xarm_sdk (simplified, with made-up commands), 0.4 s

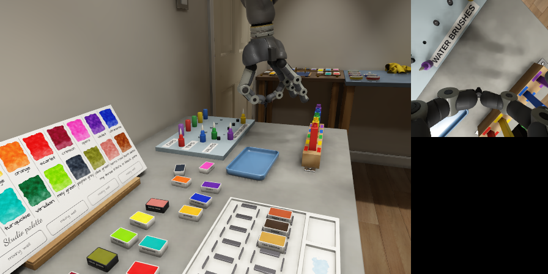R 480 236 122, 1 -12 -99, -26 -96 12, 3, tips 0 -15 158, 30 101 173, 0 11 160, -30 101 173. Base. Camera -135 738 302, 84 -42 -34, -46 -89 -4
arm.set_servo_cartesian([480.0, 236.0, 122.2, 173.2, -2.3, -14.9])
arm.set_gripper_position(16)
arm.move_thumb(0.0, -15.1, 157.9)
arm.move_index(30.3, 100.8, 173.4)
arm.move_middle(0.0, 11.0, 159.6)
arm.move_ring(-30.3, 100.9, 173.2)
base.move(0.0, 0.0, 0.0)

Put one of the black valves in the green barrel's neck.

arm.set_servo_cartesian([406.1, 181.1, 144.1, 173.6, -1.0, -15.8])
arm.set_gripper_position(0)
arm.move_thumb(0.0, -12.0, 156.0)
arm.move_index(30.3, 100.3, 173.7)
arm.move_middle(0.0, 6.7, 157.1)
arm.move_ring(-30.3, 101.2, 173.0)
